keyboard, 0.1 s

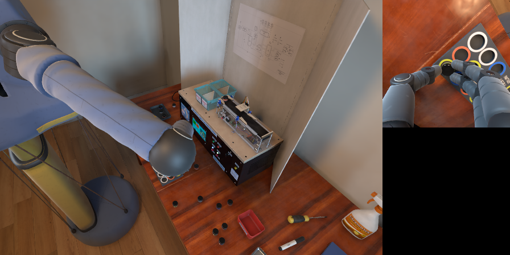R -71 1035 688, 1 100 1, -97 0 26, 18, tips 0 -21 176, 15 20 178, -15 19 178. Base. Camera 1077, 0 71 71, 100 -1 0

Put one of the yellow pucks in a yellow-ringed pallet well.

> d1 f1 x15
